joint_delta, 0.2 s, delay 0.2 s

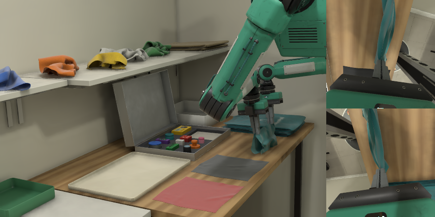R joints -20 46 -13 120 44 -90 -58, 288 -343 96, -14 9 -99, 99 -4 -15, 2. L joints 33 -3 -85 89 40 -92 -4, 293 -173 95, -13 -6 -99, -99 2 13, 2. Torso joints 843. Base. Camera -280 1518 585, 50 -84 -21, -87 -50 -4

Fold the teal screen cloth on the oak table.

R606466446394532436473498 L509486540397574528415498 B500500500
